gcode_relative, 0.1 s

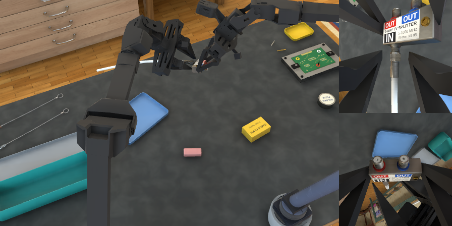R 405 12 212, 21 60 -77, -64 68 36, 54. L 439 30 197, -14 -61 -78, -63 66 -41, 30. Camera -284 455 1007, 57 -28 -77, -48 -88 -4

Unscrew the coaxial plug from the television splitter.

T1 G91 G1 X0.0 Y0.0 Z0.0 A0.0 B0.0 C0.0 S44.1
